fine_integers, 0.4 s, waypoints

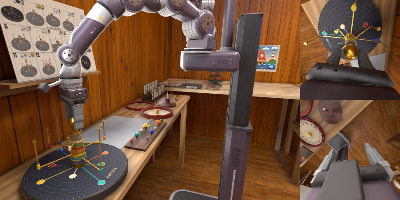R 177 -445 298, 0 0 -100, -47 -88 0, 94. L 408 563 196, 0 0 -100, 90 -44 0, 51. Base. Camera -37 1040 426, 33 -91 -24, -94 -34 0
17661,-44543,29763,30464,-7663,-14,9400,40765,56329,19558,-26679,-16571,-95,5060,0,0,0

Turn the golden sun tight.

17683,-44640,29727,30513,-7572,-34,9400,40866,56277,19538,-22507,-21892,-149,5060,80,-34,-2
